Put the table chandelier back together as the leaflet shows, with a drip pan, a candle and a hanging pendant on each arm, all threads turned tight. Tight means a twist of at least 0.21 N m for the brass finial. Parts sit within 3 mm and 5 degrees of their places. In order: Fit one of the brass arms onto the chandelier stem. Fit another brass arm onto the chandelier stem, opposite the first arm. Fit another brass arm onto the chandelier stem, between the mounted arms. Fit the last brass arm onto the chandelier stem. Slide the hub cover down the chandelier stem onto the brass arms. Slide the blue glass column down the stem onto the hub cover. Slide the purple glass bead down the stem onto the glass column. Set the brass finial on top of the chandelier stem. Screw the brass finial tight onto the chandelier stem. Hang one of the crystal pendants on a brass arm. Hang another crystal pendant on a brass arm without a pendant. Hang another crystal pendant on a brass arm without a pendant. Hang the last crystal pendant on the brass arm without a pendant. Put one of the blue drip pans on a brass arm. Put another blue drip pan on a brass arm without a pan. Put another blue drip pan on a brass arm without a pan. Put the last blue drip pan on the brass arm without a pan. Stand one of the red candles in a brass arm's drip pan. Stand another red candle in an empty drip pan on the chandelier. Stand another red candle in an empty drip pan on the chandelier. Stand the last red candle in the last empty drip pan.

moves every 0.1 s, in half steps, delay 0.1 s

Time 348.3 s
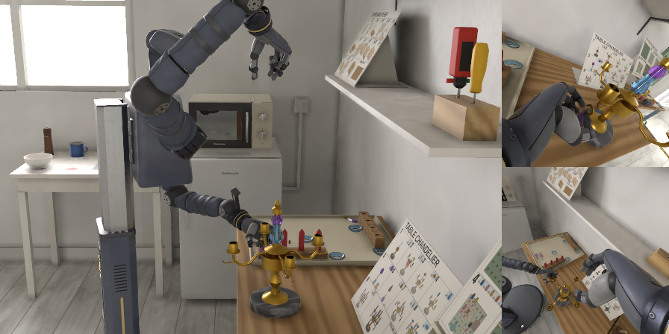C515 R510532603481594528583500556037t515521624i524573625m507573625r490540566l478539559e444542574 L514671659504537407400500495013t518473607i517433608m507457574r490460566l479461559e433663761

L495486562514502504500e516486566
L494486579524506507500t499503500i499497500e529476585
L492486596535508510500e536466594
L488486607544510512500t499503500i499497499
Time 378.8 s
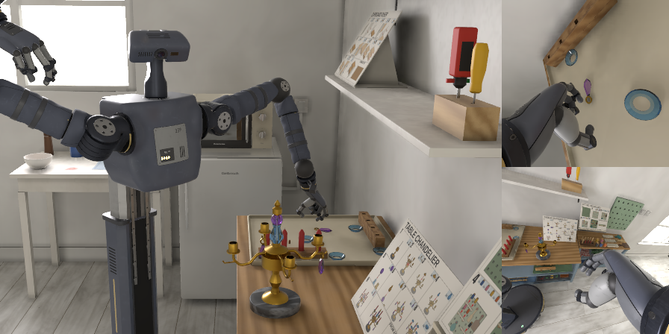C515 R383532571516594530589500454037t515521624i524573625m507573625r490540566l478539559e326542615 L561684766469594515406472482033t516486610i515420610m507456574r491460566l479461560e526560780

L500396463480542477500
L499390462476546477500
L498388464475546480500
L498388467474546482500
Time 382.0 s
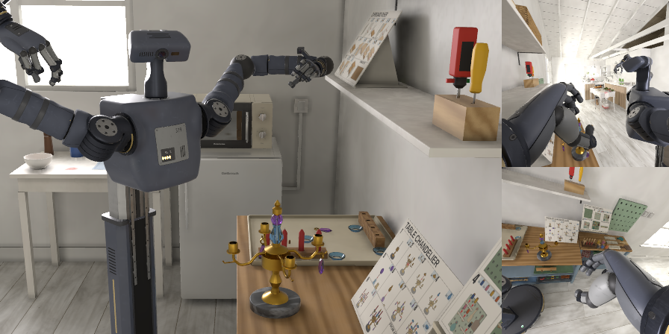C515 R387532570515594531590500457037t515521624i524573625m507573625r490540566l478539559e329542612 L536552746431555452491559580033t515486610i515420610m507456574r491460566l479461560e494545794

B500500542
B500500549
R501500502 B500500555
B500500561
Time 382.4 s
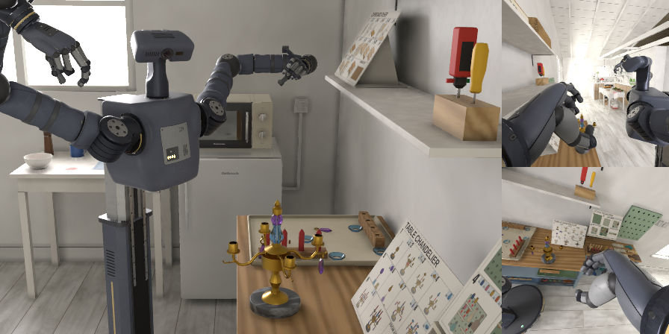C515 R405532566510594532595500470037t515521624i524573625m507573625r490540566l478539559e340542602 L528552762439555443480559578033t515486610i515420610m507456574r491460566l479461560e480545803

L498500501 B500500566
B500500570
R500500500 B500500574
B500500577
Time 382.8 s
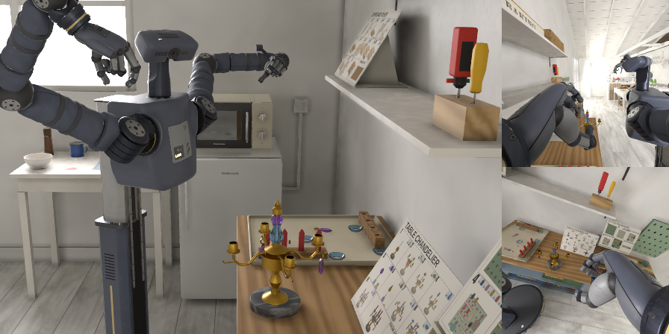C515 R431532566503594534600500490037t515521624i524573625m507573625r490540566l478539559e360542587 L511552783452555432465559573033t515486610i515420610m507456574r491460566l479461560e457545813

B500500580
B500500581
B500500582
R501500502 B500500582
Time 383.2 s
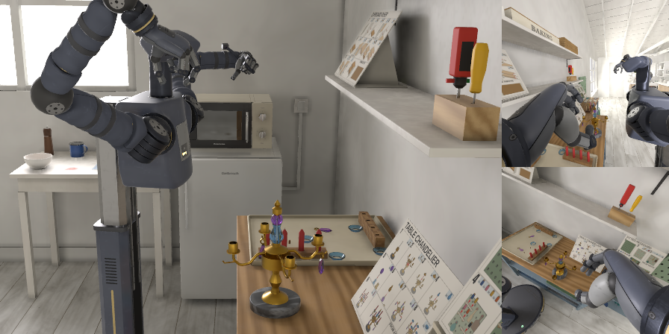C515 R466532574494594534598500518037t515521624i524573625m507573625r490540566l478539559e395542574 L483552804472555421446559560033t515486610i515420610m507456574r491460566l479461560e419545819

B500500581
B500500579
B500500576
R499500498 B500500573
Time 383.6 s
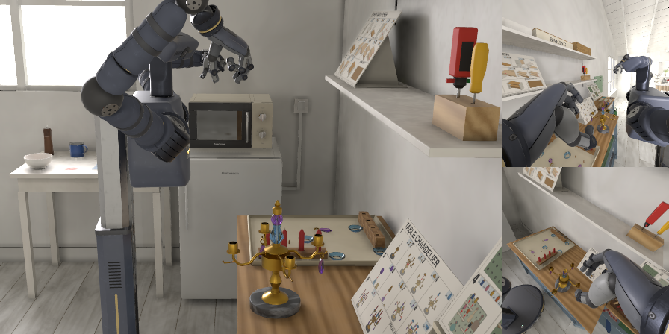C515 R491532587487594531592500539037t515521624i524573625m507573625r490540566l478539559e417542572 L458552815490555417434559547033t515486610i515420610m507456574r491460566l479461560e396545816

B500500570
B500500565
B500500559
B500500553
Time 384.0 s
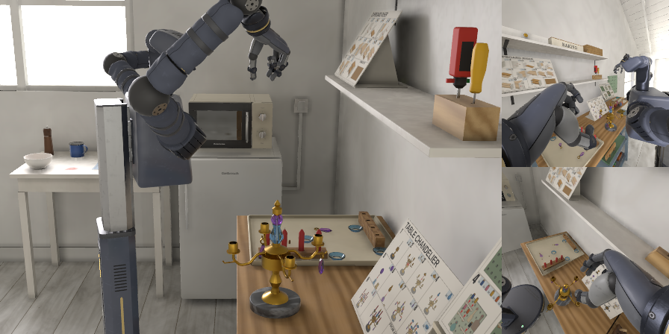C515 R511532604481594528582500557037t515521624i524573625m507573625r490540566l478539559e443542574 L431552821507555417426559532033t515486610i515420610m507456574r491460566l479461560e370545808

B500500547
R499500498 B500500540
B500500533
L503500501 B500500526
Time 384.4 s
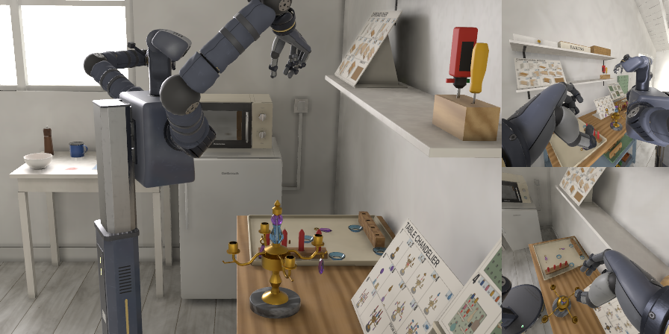C515 R523532619477594525573500569037t515521624i524573625m507573625r490540566l478539559e463542580 L412552821520555419422559521033t515486610i515420610m507456574r491460566l479461560e351545798

B500500518
R499500498 B500500509
hold
hold
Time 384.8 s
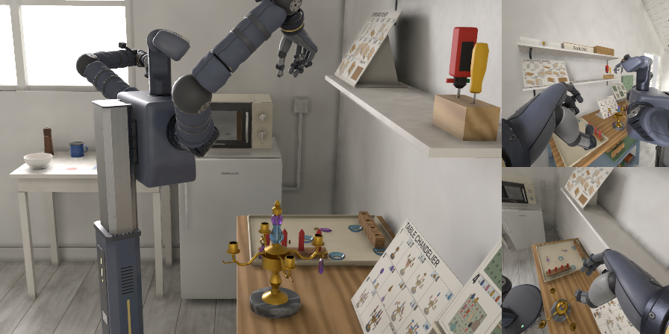C515 R526532622476594524570500571037t515521624i524573625m507573625r490540566l478539559e467542581 L408552821523555420421559518033t515486610i515420610m507456574r491460566l479461560e347545796

B500500500
Rt500497501i499504501m499497498
Rt500488502i497514502m498484488
Rt500477501i494523501m499475472
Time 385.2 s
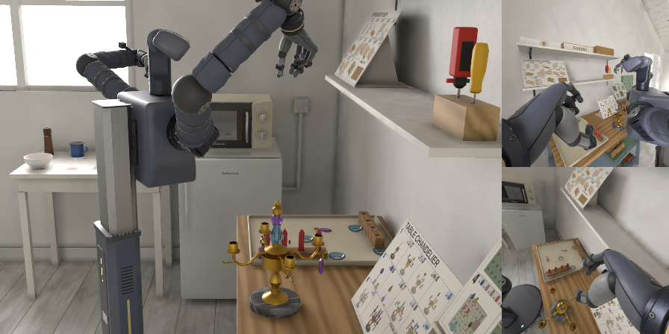C515 R526532622476594524570500571039t515519625i524576626m506571624r490540566l478539559e467542581 L408552821522555420421559518033t515486610i515420610m507456574r491460566l479461560e347545796

Rt501474499i494523499m500475457
Rt501478497i494519497m502487463
Rt500488497
Rm500500492
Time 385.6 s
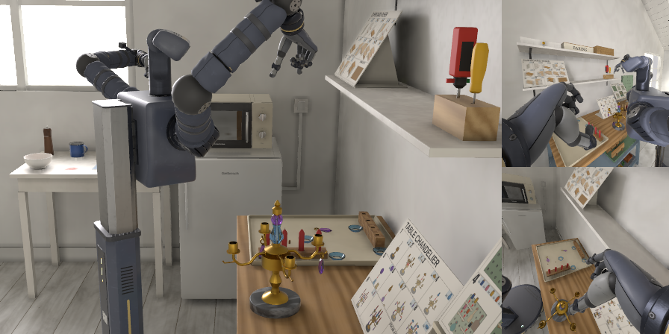C515 R526532622476594524570500571068t515491624i517604625m506544579r490540566l478539559e467542581 L408552821522555420421559518033t515486610i515420610m507456574r491460566l479461560e347545796

hold
hold
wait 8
R503506501
R513520502497500502500
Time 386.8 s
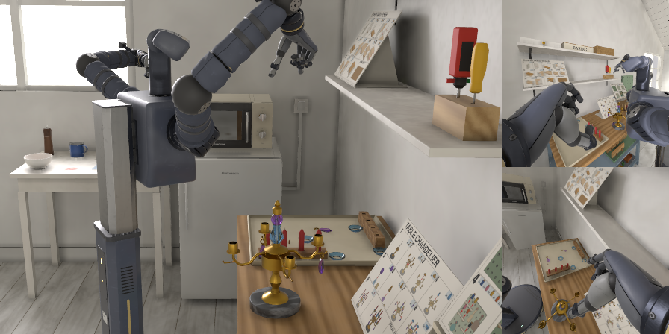C515 R526532622476594524570500571071t515488623i516604624m506544575r490540566l478539559e467542581 L408552821522555420421559518033t515486610i515420610m507456574r491460566l479461560e347545796

R527544503493500504500
R541572507491498505500e533534486
R550594516487496505500e545550482
R557612525485494506500e556556485
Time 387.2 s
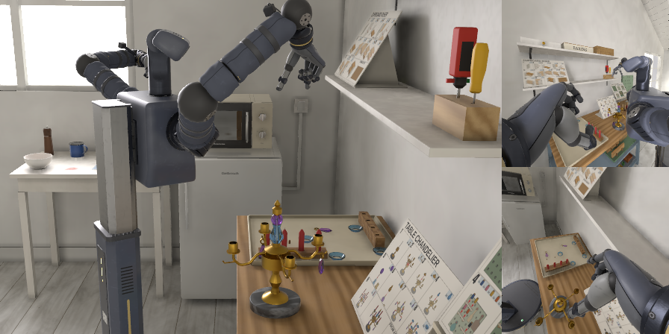C515 R532544624473594518569506572071t515488623i516604624m506544575r490540566l478539559e471546579 L408552821522555420421559518033t515486610i515420610m507456574r491460566l479461560e347545796

R563624536484492504500e565562489
R564630549484490504500e575570495
R562630562486488503500e580570504
R560628572488490502500e580570513
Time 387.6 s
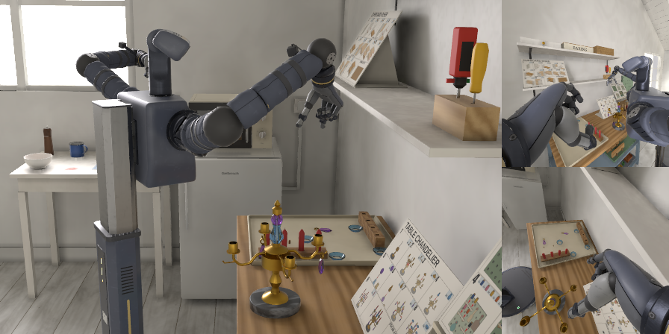C515 R546572632468595505564518575071t515488623i516604624m506544575r490540566l478539559e486560577 L408552821522555420421559518033t515486610i515420610m507456574r491460566l479461560e347545796

R555624582489490501500e583574522
R544616592491488500500e582570532
R534608598492486498500
R521596600494486494500e570560544
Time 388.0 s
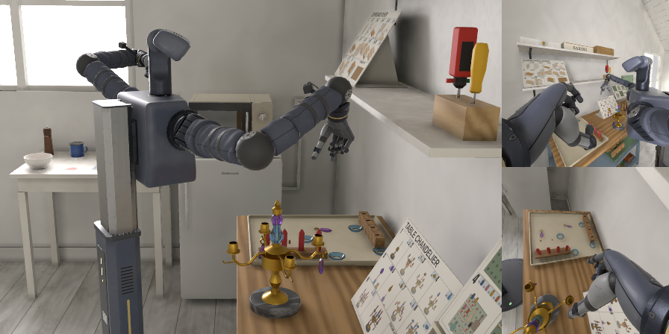C515 R557599650467594495556525579071t515488623i516604624m506544575r490540566l478539559e505576582 L408552821522555420421559518033t515486610i515420610m507456574r491460566l479461560e347545796

R511582599496486493500e559550545
R502566590496486493500e553538546
R498552579498486492500e540534539
R494538563498490492500e529528532
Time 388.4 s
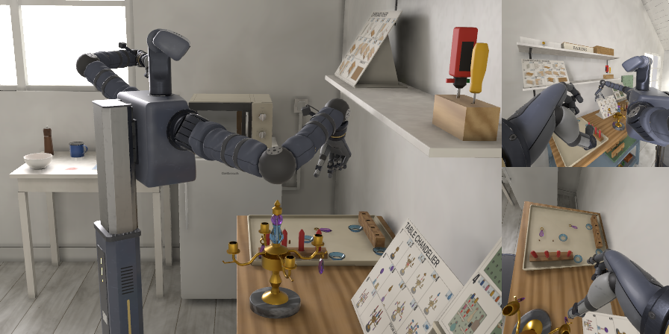C515 R559616671472595487548526584071t515488623i516604624m506544575r490540566l478539559e519588593 L408552821522555420421559518033t515486610i515420610m507456574r491460566l479461560e347545796

R493526545499492494500e519518522
R497516524e511506512
Re504500503
R500500500
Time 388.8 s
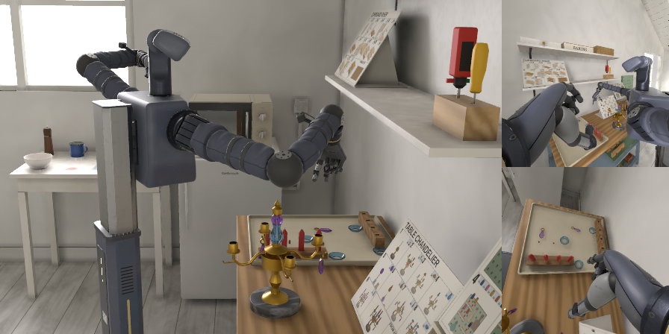C515 R559621680476596485545525586071t515488623i516604624m506544575r490540566l478539559e524592599 L408552821522555420421559518033t515486610i515420610m507456574r491460566l479461560e347545796

hold
hold
hold
R502500503
R508508514502500499500
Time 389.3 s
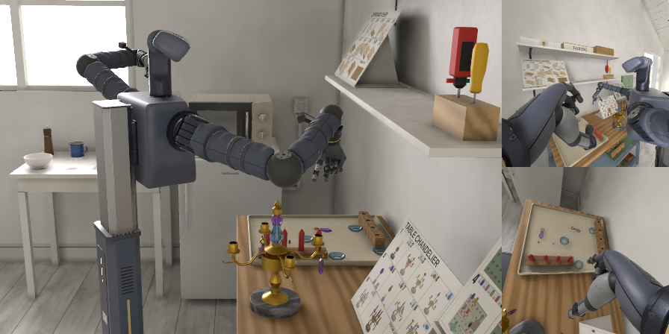C515 R558621680476596486545524586071t515488623i516604624m506544575r490540566l478539559e524592598 L408552821522555420421559518033t515486610i515420610m507456574r491460566l479461560e347546796

R517518527501500497500
R527528545500502496500
R535538563501502493500e532522549
R539546579500502488500e536522560
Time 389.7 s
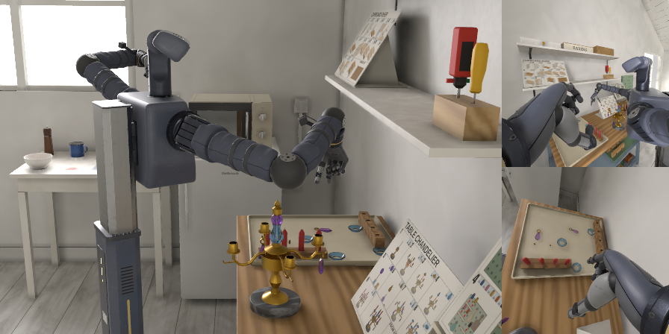C515 R562625685477596486546523586071t515488623i516604624m506544575r490540566l478539559e528595604 L408552821522555420421559518033t515486610i515420610m507456574r491460566l479461560e347546796

R538550593498500485500e540526576
R537554608497498481500e541524587
R532552619496496477500e538522598
R526548630496494472500e533516605
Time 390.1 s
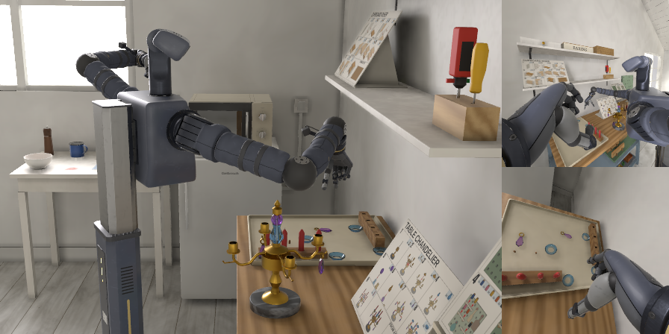C515 R571636705487598485548520586071t515488623i516604624m506544575r490540566l478539559e536600620 L408552821522555420421559518033t515486610i515420610m507456574r491460566l479461560e347545796

R517544634497492470500e528510612
R510536634498488467500e520504610
R501526630496486463500e513498610
R495514624498484463500e505494605
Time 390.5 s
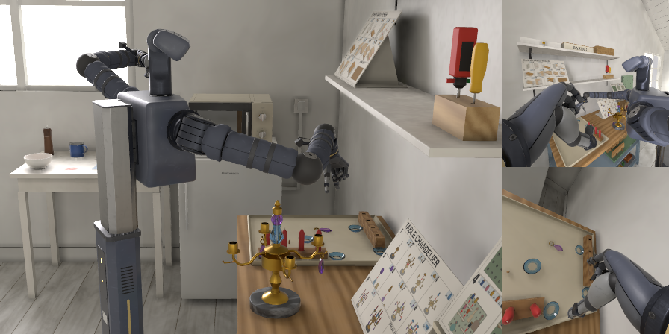C515 R576646738512597481545512589071t515488623i516604624m506544575r490540566l478539559e543602650 L408552821522555420421559518033t515486610i515420610m507456574r491460566l479461560e347545796

R490506613498484464500e499492592
R488500598500484468500e495490583
R486496581501486472500e493492566
R488496561501488477500e492494552
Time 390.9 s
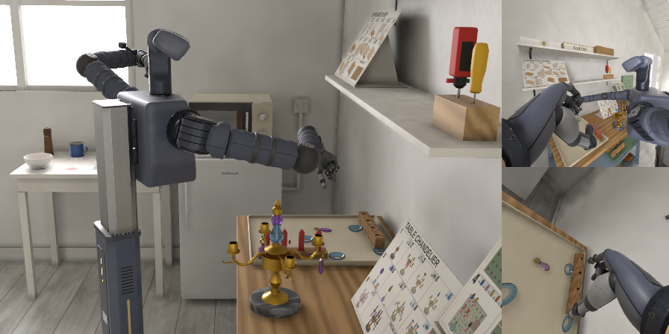C515 R575647761538591482536504593071t515488623i516604624m506544575r490540566l478539559e542601669 L408552821522555420421559518033t515486610i515420610m507456574r491460566l479461560e347545796

R491496542500492484500e494492531
R496496521501496493500
hold
hold
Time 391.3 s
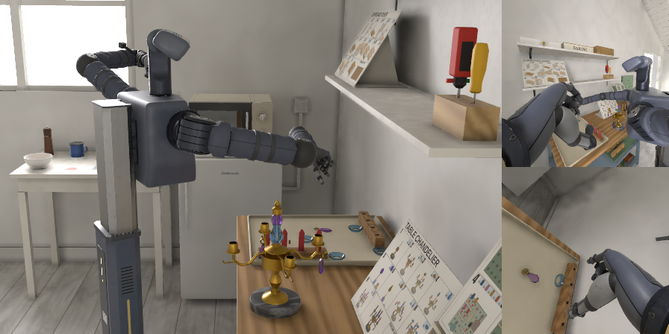C515 R574646769547587484532501595071t515488623i516604624m506544575r490540566l478539559e542599674 L408552821522555420421559518033t515486610i515420610m507456574r491460566l479461560e347545796

R499500498
hold
Rt500504501i499499500
R500514500i499497501 L502500495505498497500
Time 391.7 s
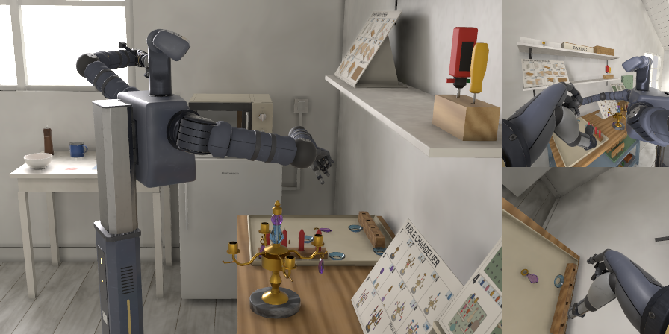C515 R574646769547587484532500595070t515488623i515603625m506544575r490540566l478539559e542600673 L408552821522555420421559518033t515486610i515420610m507456574r491460566l479461560e347545796

R500536500t500505501i500499500 L506498485512496493500
R499566498t500508501i500493500 L512496473522492490500
R501594497t500508501i500490500 L517496461532486487500
R501614497501498497500t500511499 L519496453538484481500e461508442
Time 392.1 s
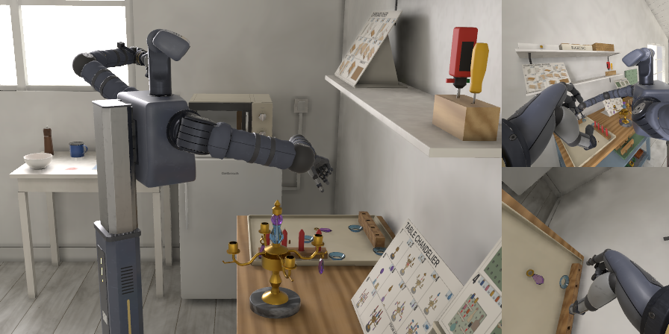C515 R574657769547587484532501595059t515496624i515596626m506544575r490540566l478539559e540604674 L410552817529563428424561522033t515486610i515420610m507456574r491460566l479461560e345545792

R499622498t500512492i500491491 L522496449543484478500e451538445
R498620501t500512487i500489484 L521496452543484478500e449560453
R498612501t501511484i501489483 L520498457538484479500e455570463
R498590501t501511489i501490490 L516498466529486482500e468560475
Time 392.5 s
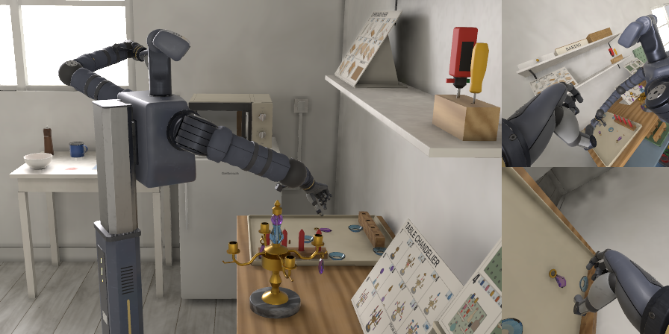C515 R574683769548586484531500595036t515511615i515581614m506544575r490540566l478539559e535616677 L416551807547576455430563533033t515486610i515420610m507456574r491460566l479461560e335551780

R500562500t502513494i502490497 L510498476520490487500e481542483
R502534499t500503499i501498499m500500499 L506500485512496493500e491522491
Rt500509497i501492497m500500497r500500498l501500498 L503500494e496508497
Rt500501499i500497500m501500500r500499500l501500500
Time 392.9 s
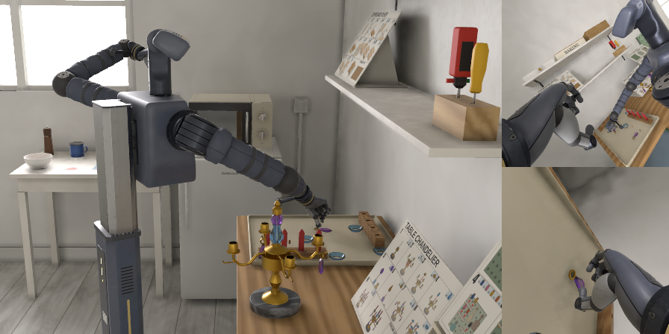C515 R574695769548586484531500595021t517521607i517572608m506544574r490540566l478539559e530623680 L418551803556577469433564538033t515486610i515420610m507456574r491460566l479461560e330561776

Rm500500501r500500501l500500501
Rt501500500r500500501
Rt500504499i501494498m500500499r500501499l500500499
Rt501511497i502488495m500500497r500500497l501500497
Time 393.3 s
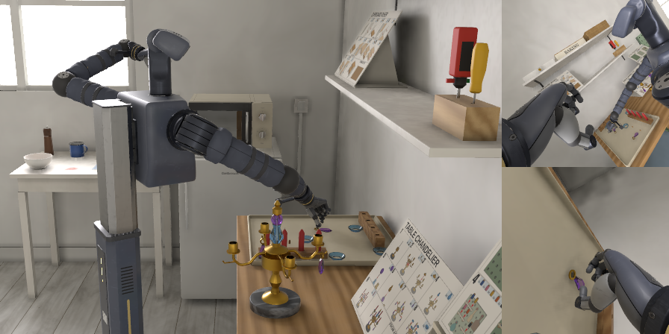C515 R574695769548586485531500595017t517524606i517569608m506544574r490540566l478539560e530623680 L418551803556577468433564538033t515486610i515420610m507456574r491460566l479461560e330561776

R500500500t500500501i500501500m500500501r500499500l501500500
Rt500497501m500500502r500500501
R500510500m500500502l500500502
R500524500501500502500
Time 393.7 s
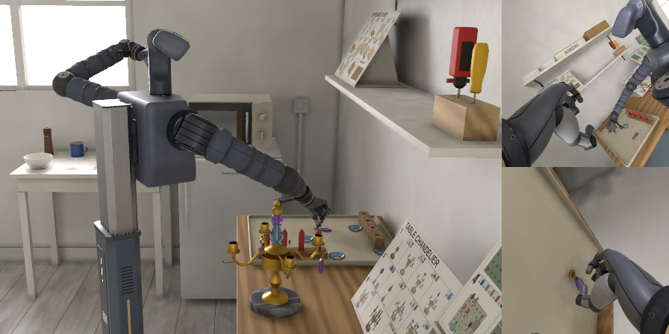C515 R574695769548586485531500595014t517527606i517567607m506543574r490540566l479539559e530623680 L418551803556577468433564538033t515486610i515420610m507456574r491460566l479461560e330561776

R500530500
R500524500
R500514500
R499506498
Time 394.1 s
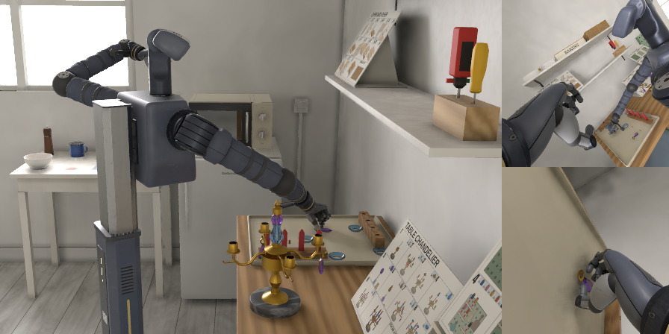C515 R574701769547587485531500595016t517525606i517569608m506544574r490540566l479539559e528625682 L418551803556577468433564538033t515486610i515420610m507456574r491460566l479461560e330561776

hold
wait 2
Rt500505500i500495500
hold
hold
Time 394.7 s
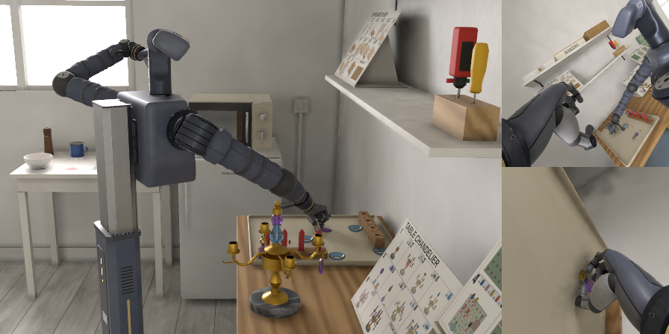C515 R574701769547587485531499595015t517526606i517568607m506543574r490540566l479539559e527626682 L418551803556577468433564538033t515486610i515420610m507456574r491460566l479461560e330561776

Ri500495500
hold
Rt500501500i500495500
Rt500502500i500495500
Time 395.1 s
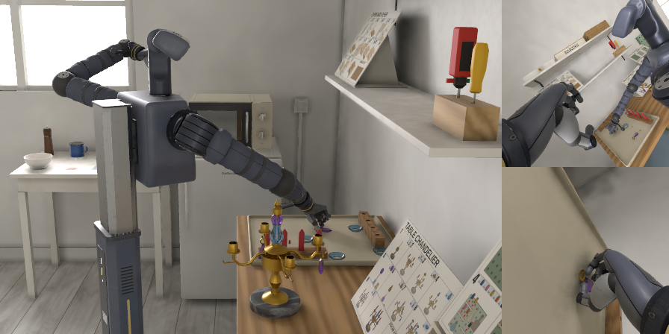C515 R574701769547587485531500595007t517530606i518562607m506543574r490540566l479539559e527626682 L418551803556577468433564538033t515486610i515420610m507456574r491460566l479461560e330561776

Rt500503500
Rt500503500i500496500
Rt500504500i500496500
Rt500501500i500498500
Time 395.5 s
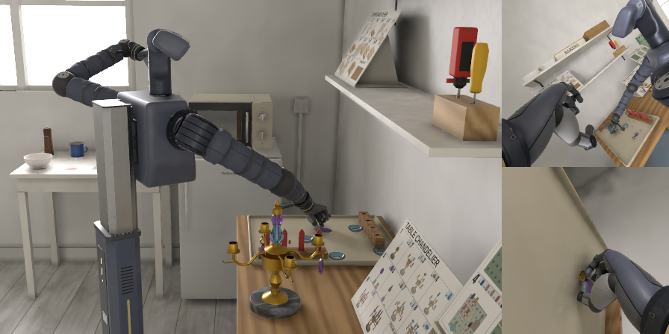C515 R574701769547587485531500595003t517533606i518558607m506543574r490540566l479539559e527626682 L418551803556577468433564538033t515486610i515420610m507456574r491460566l479461560e330561776

Rt500501499i500499499m500500499r500500499l500500499
Rt501501498i501498498m500500497r500500497l500500497
Rt501503499i501497499
Rt501502499m500500497r500500497
